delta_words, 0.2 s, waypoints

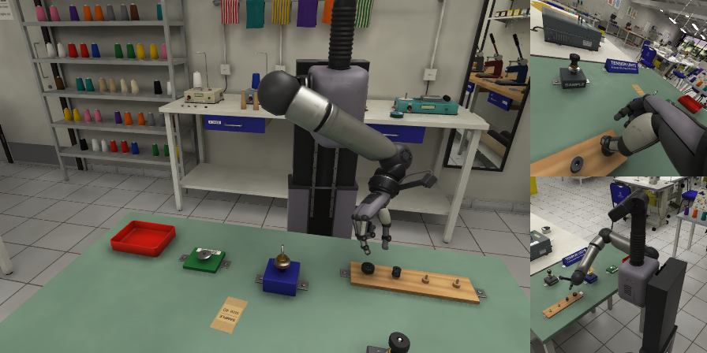R 229 410 545, 15 90 -41, -92 -2 -38, 19, tips 12 17 104, 13 62 105, 5 36 61, -8 33 54. Base. Camera 501, 0 42 91, 100 0 0

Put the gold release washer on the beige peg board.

R left 66 up 20 near 1 tipaway 4 cw 9 tipleft 1 open 1t500500500i500500500m500501501r500500500 B500500500
